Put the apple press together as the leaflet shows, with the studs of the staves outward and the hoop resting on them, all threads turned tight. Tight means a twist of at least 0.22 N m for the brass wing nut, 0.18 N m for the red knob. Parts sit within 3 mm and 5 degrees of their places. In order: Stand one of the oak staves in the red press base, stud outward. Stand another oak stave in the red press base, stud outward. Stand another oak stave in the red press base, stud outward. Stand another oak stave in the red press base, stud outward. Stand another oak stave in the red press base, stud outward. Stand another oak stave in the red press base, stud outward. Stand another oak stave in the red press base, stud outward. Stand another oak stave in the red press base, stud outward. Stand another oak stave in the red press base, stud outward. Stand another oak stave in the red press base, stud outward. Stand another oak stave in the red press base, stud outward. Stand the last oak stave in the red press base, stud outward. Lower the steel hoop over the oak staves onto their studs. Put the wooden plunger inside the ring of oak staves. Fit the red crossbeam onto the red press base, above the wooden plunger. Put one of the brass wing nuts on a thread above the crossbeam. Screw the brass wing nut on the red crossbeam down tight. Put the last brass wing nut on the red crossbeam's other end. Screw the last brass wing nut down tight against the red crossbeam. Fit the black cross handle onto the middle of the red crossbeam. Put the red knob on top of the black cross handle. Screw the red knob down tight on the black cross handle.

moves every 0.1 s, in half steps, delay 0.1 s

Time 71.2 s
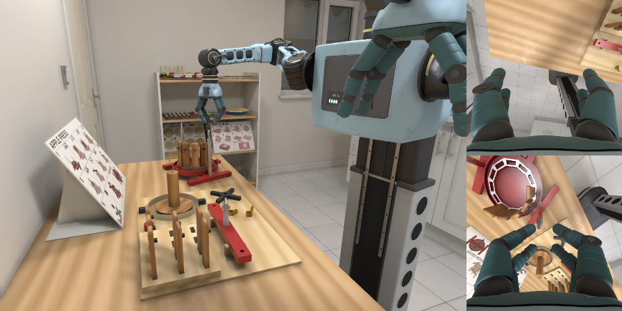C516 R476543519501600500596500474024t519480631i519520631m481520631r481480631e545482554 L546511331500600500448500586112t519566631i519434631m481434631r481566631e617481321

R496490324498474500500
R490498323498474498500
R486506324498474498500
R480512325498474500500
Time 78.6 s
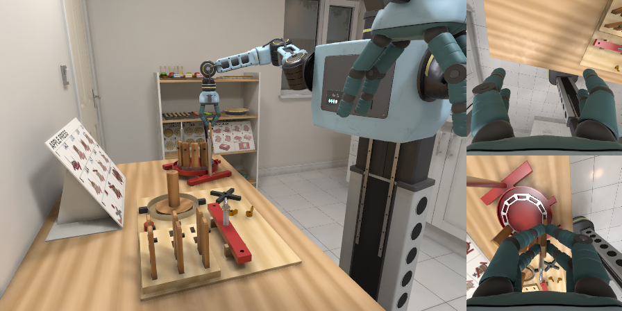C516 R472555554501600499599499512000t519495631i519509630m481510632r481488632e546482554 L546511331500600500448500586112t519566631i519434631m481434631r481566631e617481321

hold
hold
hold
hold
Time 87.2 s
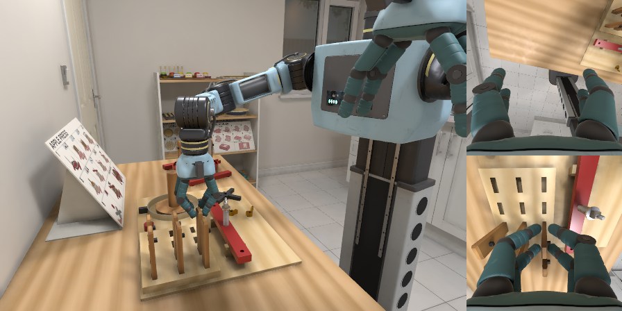C516 R477576400500600500595500533007t519489632i519513631m481512632r481487631e486521476 L546511331500600500448500586112t519566631i519434631m481434631r481566631e618481321

Ri500495500m500499499r500501499
Rt500503500i500495500
Rt500503499i500497499m500493498r500506498
Rt500508495i500489494m500484493r500515494
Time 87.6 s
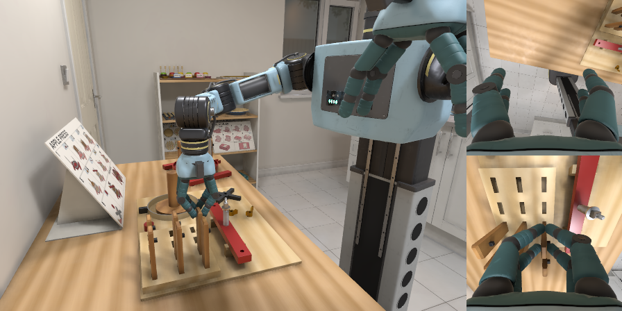C516 R477576400500600500595500533000t519494632i519508632m481512632r481487631e486521476 L546511331500600500448500586112t519566631i519434631m481434631r481566631e618481321

R501494504t500504497i500496497m500491497r500508497
R501484504t500503498
R501460506498500502500
R500432514497500505500t500503499
R500412551491498509500
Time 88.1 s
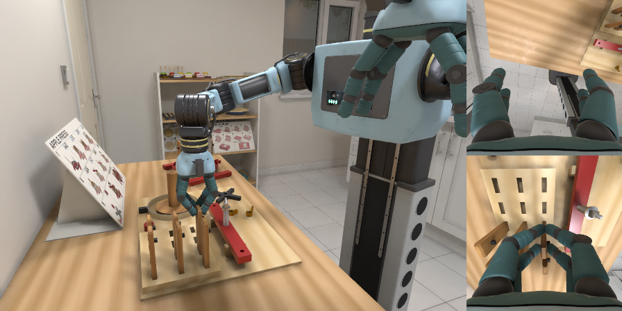C516 R476574400500600500594500533000t519495630i519508631m481510632r481488631e486520476 L546511331500600500448500586112t519566631i519434631m481434631r481566631e618481321

R498400589486496516500
R496400626483494521500t500502499r500508498
R495404647483494523500
R494408655485494523500
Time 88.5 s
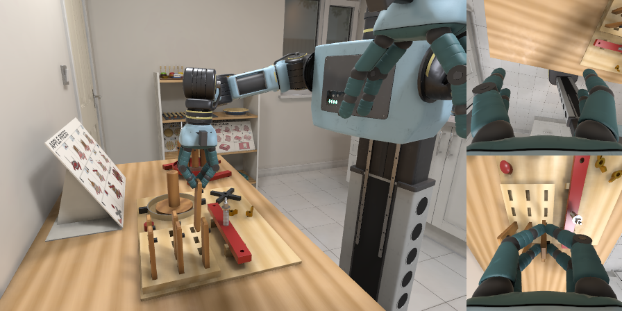C516 R476559410492599493594509534000t519495631i519508631m481510632r481488631e484515490 L546511330500600500448500586112t519566631i519434631m481434631r481566631e618481321

R495412659487492520500r500508497
R495416659490492516500i500497499
R495420661494492511500
R495424661497492509500
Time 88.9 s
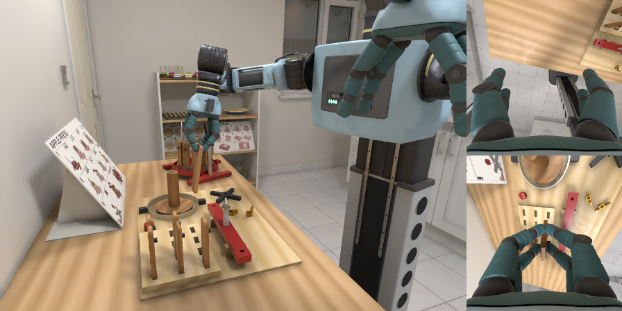C516 R474545434481597484590524536000t519495631i519508630m481510632r481488632e489509518 L546511331500600500448500586112t519566631i519434631m481434631r481566631e618481321

R493426663501492506500
R493428663503490504500
R494430665503490504500
R494432665502490502500
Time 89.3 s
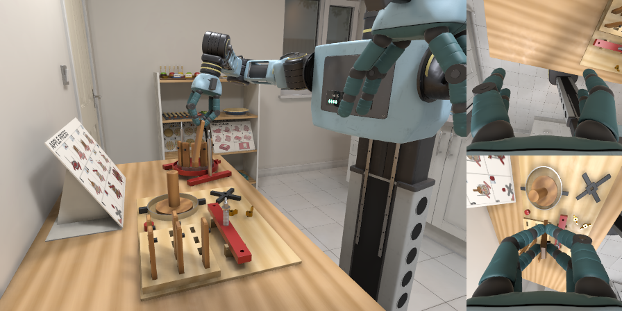C516 R473533459478596481588528539000t519495631i519508631m481510632r481488632e507499540 L546511331500600500448500586112t519566631i519434631m481434631r481566631e618481321

R494436667502490502500e642468567
R494438667502490502500e627484547
R492442669504492501500
R493450671504492501500
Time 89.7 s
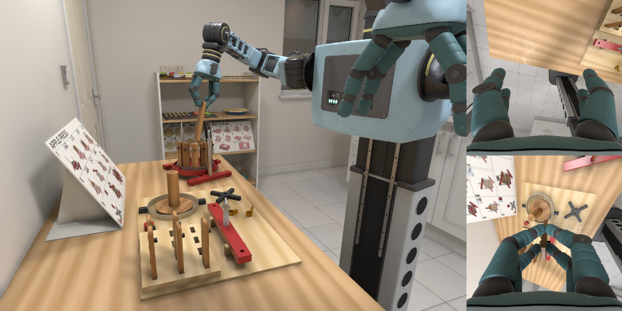C516 R471523485477595481585529544000t519495631i519508631m481510632r481488632e529493553 L546511331500600500448500586112t519566631i519434631m481434631r481566631e618481321

R493454673506492499500
R493462675506490497500
R493468675508490497500e539500504
R494480677509492494500
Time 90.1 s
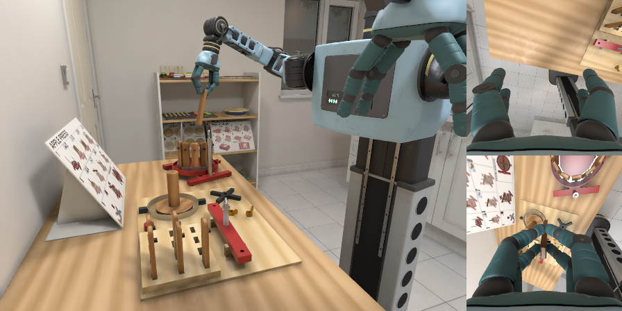C516 R470516511478596481583528549000t519495631i519508631m481510632r481488632e543492556 L546511331500600500448500586112t519566631i519434631m481434631r481566631e618481321

R493494675513492492500e520480499
R493516673516492487500e508474497
R492540667520492483500
R495574647521494478500
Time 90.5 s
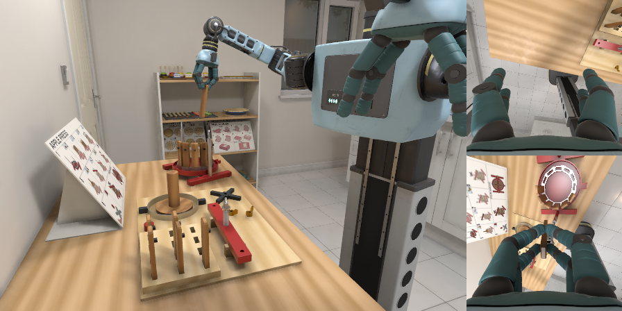C516 R468514539483597485581523554000t519495631i519508631m481510632r481488632e547490556 L546511331500600500448500586112t519566631i519434631m481434631r481566631e617481321

R495606620523494476500
R497636583523496478500t500502499
R500656551520496483500
R504666524e490514502
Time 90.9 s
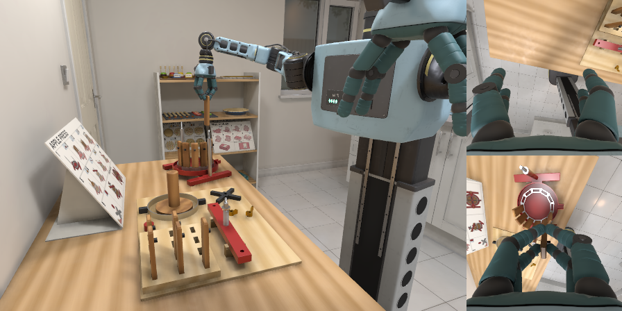C516 R467528559495600494581507559000t519495631i519508631m481510632r481488632e544489555 L546511331500600500448500586112t519566631i519434631m481434631r481566631e617481321

R506664509e496522503
R507642503
R506614501
R504572501502500500500
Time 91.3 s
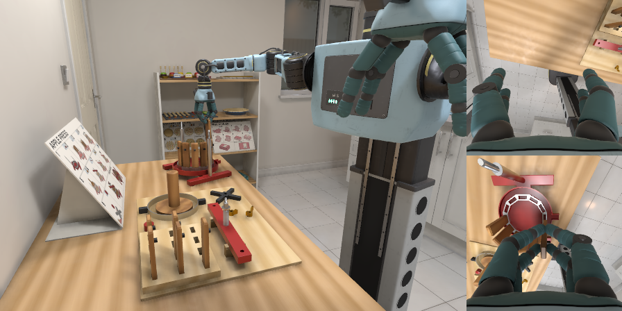C516 R467554562500600499580500560000t519495630i519508631m481510632r481488632e542491555 L546511331500600500448500586112t519566631i519434631m481434631r481566631e618481321

R504538499
hold
hold
hold
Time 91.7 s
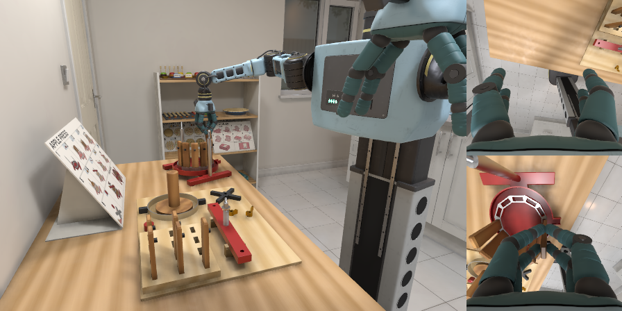C516 R467563562501600500580500560000t519495630i519508631m481510632r481488632e541492555 L546511331500600500448500586112t519566631i519434631m481434631r481566631e617481321

hold
hold
hold
R504498497
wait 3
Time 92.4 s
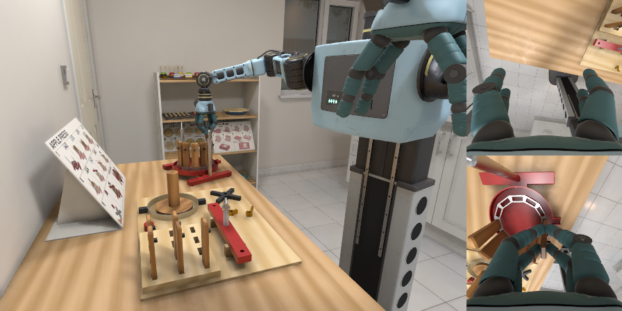C516 R467563562501600500580500560000t519495630i519508631m481510632r481488632e541492555 L546511331500600500448500586112t519566631i519434631m481434631r481566631e617481321

R502498500500500502500
R504502499497500505500
R504506501495500507500
R504508501
R504510501
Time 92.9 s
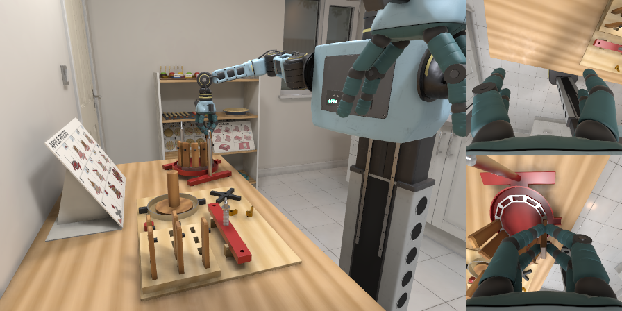C516 R467564562499600499580501560000t519495630i519508631m481510632r481488632e542492555 L546511331500600500448500586112t519566631i519434631m481434631r481566631e617481321

R504512501
R502512500
R502512500
R502512500
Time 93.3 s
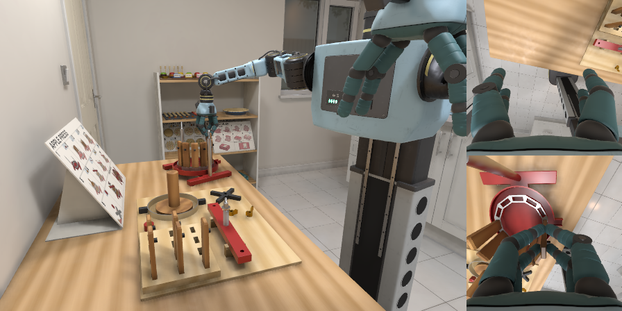C516 R467566562498600498580503560000t519495630i519508631m481510632r481488632e543492555 L546511331500600500448500586112t519566631i519434631m481434631r481566631e617481321

R504512499
R504512499
R502512500
R502512500
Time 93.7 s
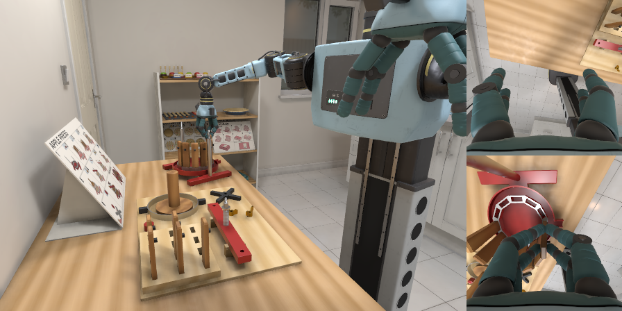C516 R467568562498600498580503560000t519495630i519508631m481510632r481488632e542493555 L546511331500600500448500586112t519566631i519434631m481434631r481566631e617481321

R502512500
R504512499
hold
hold
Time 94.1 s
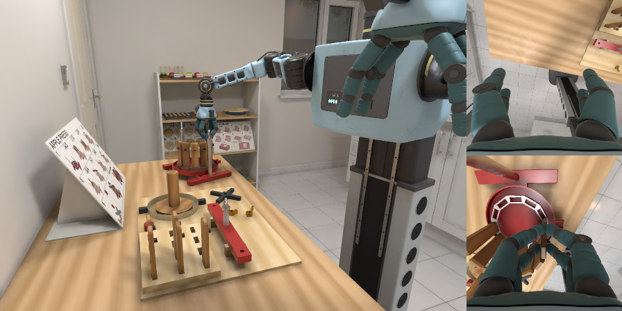C516 R467570562498600498580503560000t519495630i519508631m481510632r481488632e542493555 L546511331500600500448500586112t519566631i519434631m481434631r481566631e617481321

hold
R502500500
Rt500497500i500501499m500496498r500504498
Rt500489501i500508500m500504499r500497499
Rt500485500i500512500m500509499r500493499
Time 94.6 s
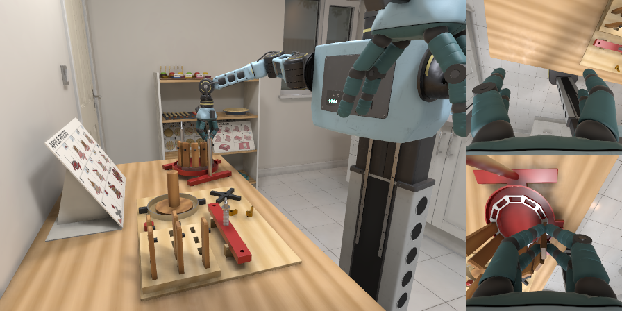C516 R467571562498600498580503560000t519495631i519508631m481510632r481488632e541493555 L546511331500600500448500586112t519566631i519434631m481434631r481566631e617481321

Rt500487500i500511501m500510499r500492499
Rt500493500m500508500
Rm500504500r500497500
Rt500500501i500501500
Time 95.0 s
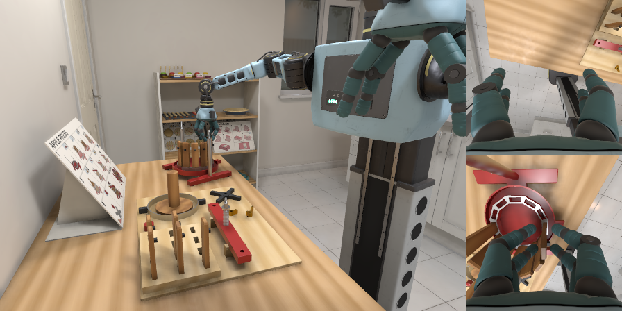C516 R467571562498600498580503560024t519480631i519519631m481519631r481481631e541493555 L546511331500600500448500586112t519566631i519434631m481434631r481566631e617481321

Rt500501500
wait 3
R502492500
R502466500
R503434493e516494501
R502406463500502500500e520488501
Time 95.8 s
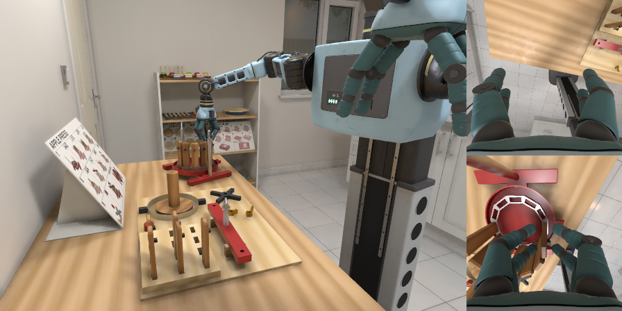C516 R467570562498600498580503560024t519480631i519520631m481520631r481480631e542493555 L546511331500600500448500586112t519566631i519434631m481434631r481566631e617481321

R502392425500504500500e520490501
R502400384500506500500
R499418354500506500500
R499440338500508498500
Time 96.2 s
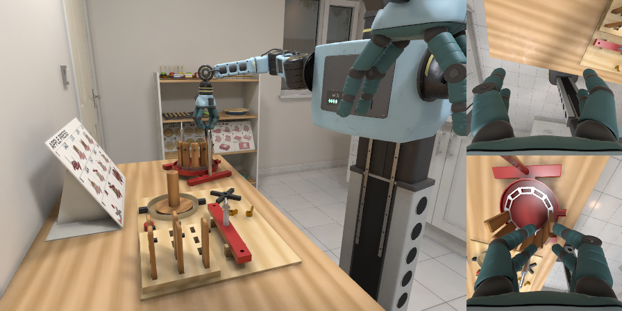C516 R467555553497600498581504558024t519480631i519520631m481520631r481480631e545491556 L546511331500600500448500586112t519566631i519434631m481434631r481566631e617481321

R499456330500508498500
R501470326498508498500
R500478324498508498500e423518486
R500484322498510498500
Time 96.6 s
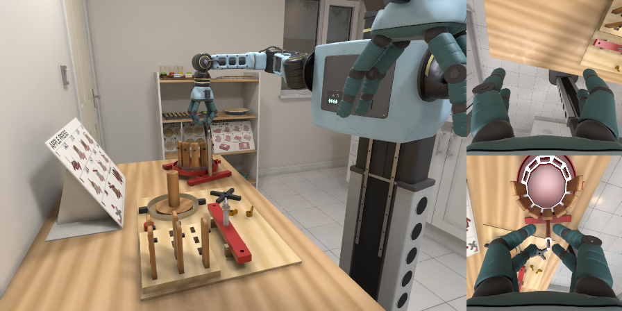C516 R466546527497600499584503555024t519480631i519520631m481520631r481480631e540490555 L546511331500600500448500586112t519566631i519434631m481434631r481566631e617481321

R500488320498510498500
R500492320498510498500
R500498320500510498500
R500502322500510498500
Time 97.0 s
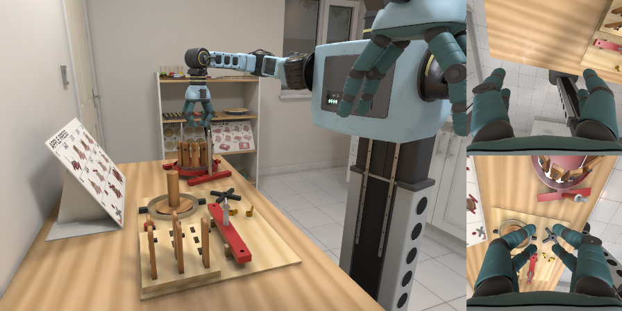C516 R466544500498600499586502550024t519480631i519520631m481520631r481480631e524494551 L546511331500600500448500586112t519566631i519434631m481434631r481566631e617481321

R500504322500510500500
R500506322498510500500
R500510322498510500500e385542374
R500512322498510500500
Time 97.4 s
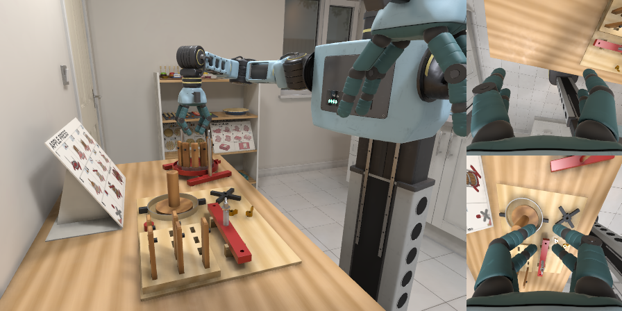C516 R465545472499600500589501546024t519480631i519520631m481520631r481480631e503502537 L546511331500600500448500586112t519566631i519434631m481434631r481566631e618481321

R500514324498510500500
R500518324500510500500
R501524326498510500500
R501530326500510500500
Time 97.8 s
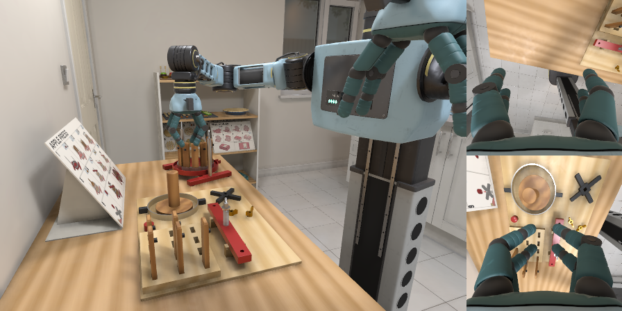C516 R464547444500600500591500540024t519480631i519520631m481520631r481480631e488507515 L546511331500600500448500586112t519566631i519434631m481434631r481566631e618481321

R501534328498508502500
R499542330498508502500
R498552336498508502500
R498568361
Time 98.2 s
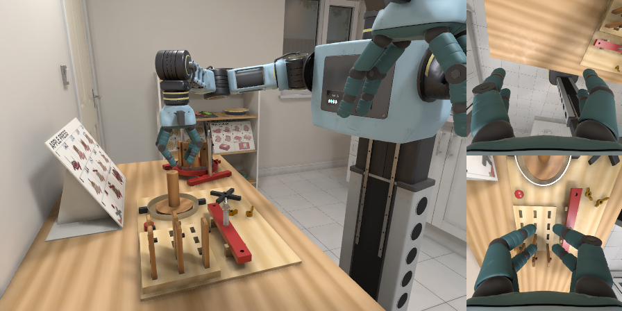C516 R464553416501600501593499536024t519480631i519520631m481520631r481480631e483510489 L546511331500600500448500586112t519566631i519434631m481434631r481566631e618481321

R499578393498504502500
R500564433
hold
hold
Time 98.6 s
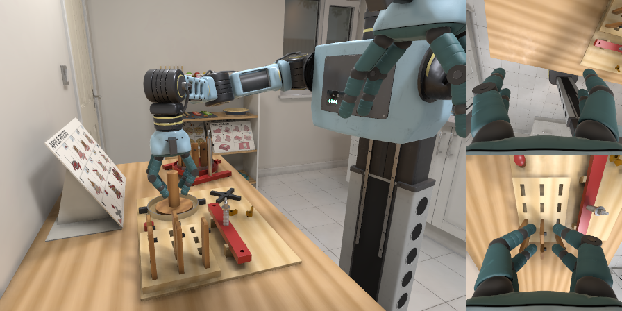C516 R464563397501600502594498533024t519480631i519520631m481520631r481480631e486513470 L546511330500600500448500586112t519566631i519434631m481434631r481566631e618481321

hold
hold
hold
hold
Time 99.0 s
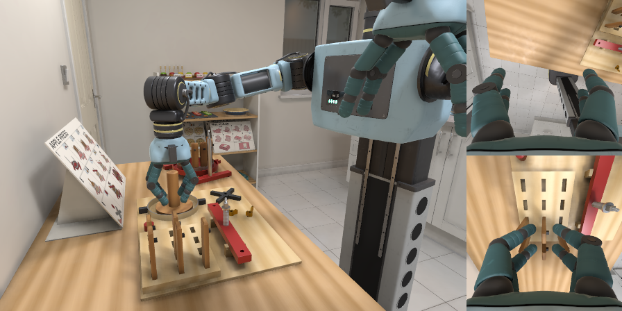C516 R464565395500600500594500533024t519480631i519520631m481520631r481480631e486514468 L546511331500600500448500586112t519566631i519434631m481434631r481566631e618481321

hold
R501500504
R499500506
hold
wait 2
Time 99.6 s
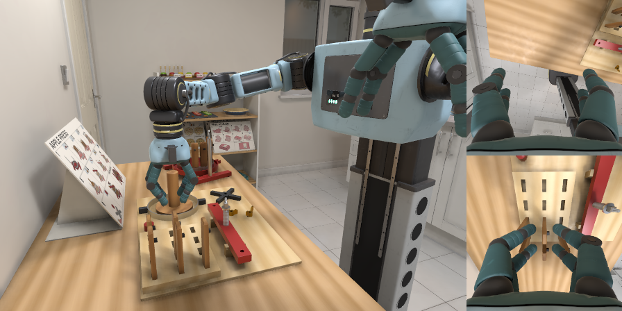C516 R464566395500600500594500533024t519480631i519520631m481520631r481480631e486514469 L546511331500600500448500586112t519566631i519434631m481434631r481566631e618481321

hold
R502524502
R502546502
R502558502
R501552504498502500500t500505500i500495500m500495500r500505500
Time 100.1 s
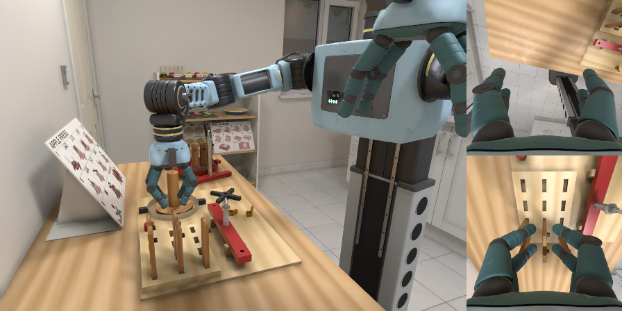C516 R464568395500600500594500533024t519480631i519520631m481520631r481480631e486515469 L546511331500600500448500586112t519566631i519434631m481434631r481566631e618481321

R501534504
Rt500505500
Rt500505500i500495500m500495500r500505500
R502500502t500505500i500495500m500495500r500505500
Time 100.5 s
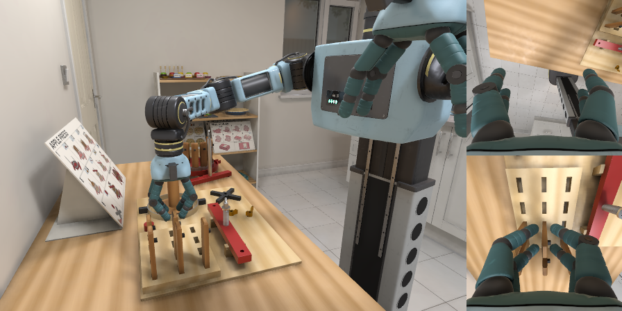C516 R464575396500600500595500532015t519485631i519516631m481516631r481484631e487518469 L546511331500600500448500586112t519566631i519434631m481434631r481566631e618481321

Rt500505500i500495500
Rt500505500i500495500m500495500r500505500
Rt500505500i500495500m500498500r500505500
Rt500505500i500495500m500501500r500499500
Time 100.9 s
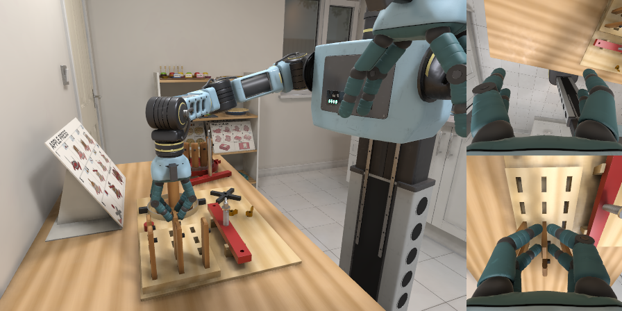C516 R464575395500600500595500532004t519491631i519511631m481512631r481488631e487518469 L546511331500600500448500586112t519566631i519434631m481434631r481566631e618481321

Ri500495500r500499500
Rt500502499i500497499m500495498r500505498
Rt500502498i500496497m500492497r500508497
Ri500496497m500493498
R500494502t500503499i500495498m500493498r500507498
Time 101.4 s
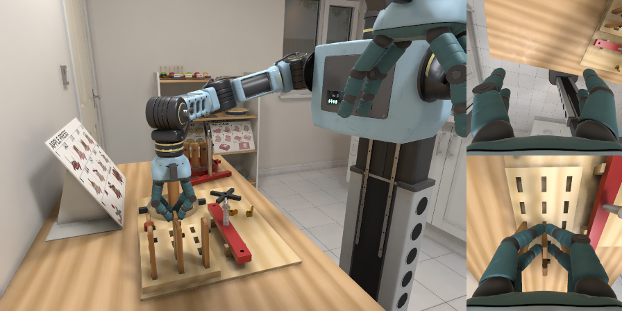C516 R464575395500600500595500532000t519494631i519508631m481512631r481489631e487518469 L546511331500600500448500586112t519566631i519434631m481434631r481566631e618481321

R501484504t500503499
R499458504
R494430513500498500500
R470412543500494500500
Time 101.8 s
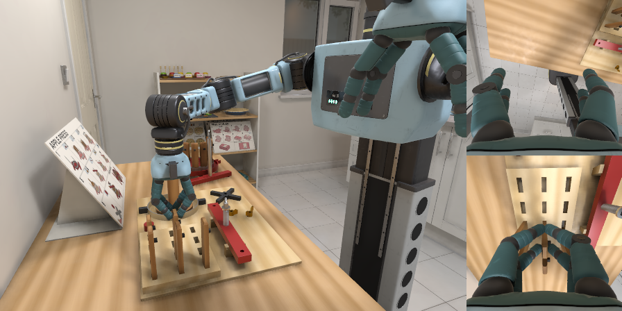C516 R464573396500600500595500532000t519494631i519507631m481512631r481490632e487517469 L546511331500600500448500586112t519566631i519434631m481434631r481566631e618481321

R446406581502488500500
R427414615502484500500
R420422636500482500500
R421434650500480500500
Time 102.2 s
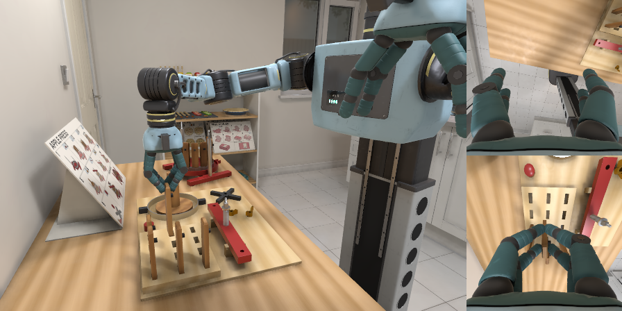C516 R457560405500600500593501537000t519494631i519507631m481512631r481490632e484511477 L546511331500600500448500586112t519566631i519434631m481434631r481566631e618481321

R426440658500480500500
R433446665502478500500
R440450668502478500500i500496498
R448454672502476500500
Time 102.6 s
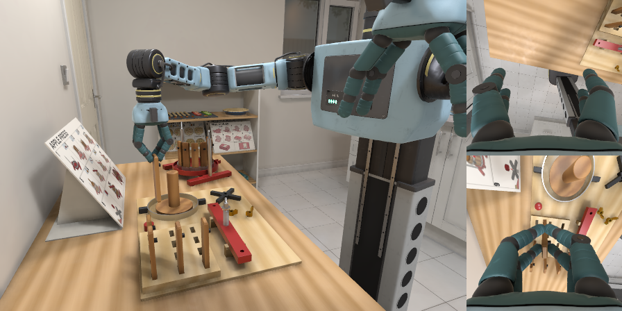C516 R445550428499600499588501547000t519494631i519507631m481512631r481490632e483507494 L546511331500600500448500586112t519566631i519434631m481434631r481566631e618481321

R455458675502474500500t500502499
R463460678502474500500
R472464679502474500500
R480466679502474500500
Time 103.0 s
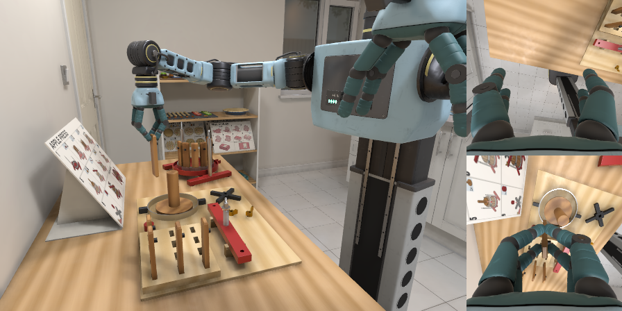C516 R437543455499600499581501558000t519494631i519507631m481512631r481490632e487504512 L546511331500600500448500586112t519566631i519434631m481434631r481566631e618481321

R488468680502472500500
R498472681502472500500
R506476681502474500500i500497499
R517478682502474500500
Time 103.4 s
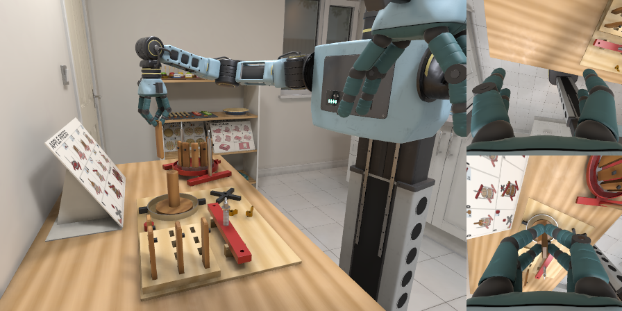C516 R434538483500600499572501569000t519494631i519507631m481512631r481490632e494502527 L546511331500600500448500586112t519566631i519434631m481434631r481566631e618481321

R525482680502474500500
R532484679500474500500i500497498
R540488676500476500500
R550494674502476500500
